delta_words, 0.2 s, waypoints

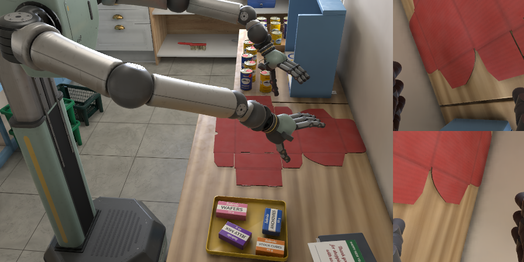R 286 724 940, 71 64 30, 59 -77 25, 126, tips 0 -75 145, 23 74 147, 0 74 147, -23 74 147. L 320 732 1296, 49 74 -47, -54 68 50, 126, tips 0 76 145, 23 -74 147, 0 -74 147, -23 -74 147. Base. Camera 1642, -3 58 81, 100 5 0

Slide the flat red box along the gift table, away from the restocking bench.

R right 2 down 19 away 1t500500500i500500500m500500500r500500500 L right 2 down 19 away 1 B500500500
